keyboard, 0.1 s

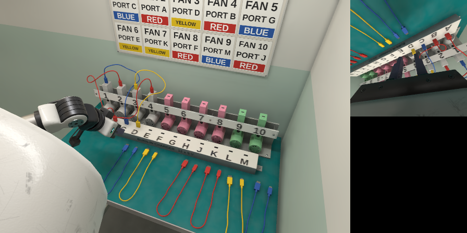R -208 550 583, 26 79 56, -83 -11 55, 30. Base. Camera 691, -1 65 76, 100 1 0

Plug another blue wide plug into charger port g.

> f17 w2 i1 q3 l2
